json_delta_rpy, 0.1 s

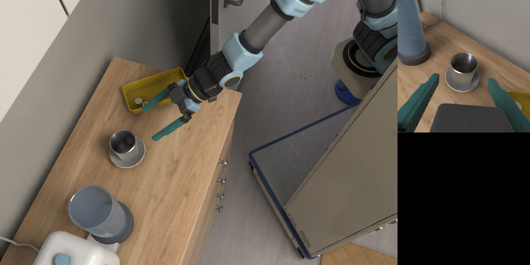R 820 -188 141, 83 -7 -55, -9 -100 0, 80. Camera 866 265 992, -15 -40 -91, -90 43 -3

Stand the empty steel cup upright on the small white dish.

{"done": true}
